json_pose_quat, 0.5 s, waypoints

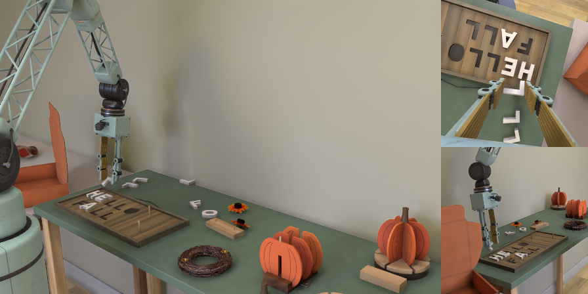R 635 358 89, -15 3 -99, -12 99 5, 53. Camera -455 -1296 760, 69 67 -28, 69 -73 -3
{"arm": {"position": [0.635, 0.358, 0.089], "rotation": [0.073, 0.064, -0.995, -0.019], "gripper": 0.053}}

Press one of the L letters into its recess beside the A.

{"arm": {"position": [0.553, 0.297, 0.089], "rotation": [0.138, 0.456, -0.869, 0.132], "gripper": 0.044}}
